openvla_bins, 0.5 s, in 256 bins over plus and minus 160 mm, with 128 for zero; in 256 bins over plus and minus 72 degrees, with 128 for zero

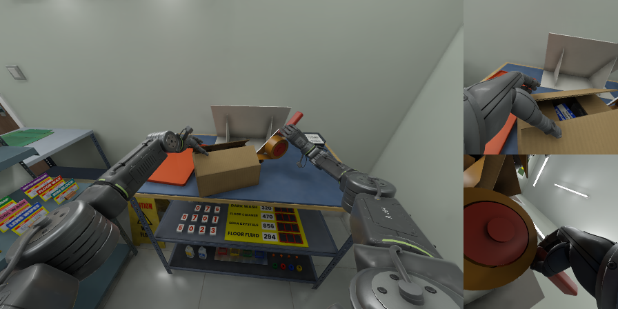R 248 -109 752, -33 -59 74, -69 -39 -61, 16, tips 13 23 104, 18 52 105, 4 52 105, -10 51 102, -23 50 91. L -119 -28 660, 68 40 61, 37 53 -76, 81, tips 14 11 103, 18 -90 104, 4 -89 105, -11 -90 102, -24 -88 86. Base. Head -28 33. Camera 1365, 0 -84 -55

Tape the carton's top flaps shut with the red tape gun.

128 128 128 128 128 128 3 128 128 128 128 128 128 128 128 128 128 128 128 128 128 128 136 143 111 129 120 123 255 127 128 127 128 128 128 128 128 128 128 128 128 128 129 129 128 128 128 128 128
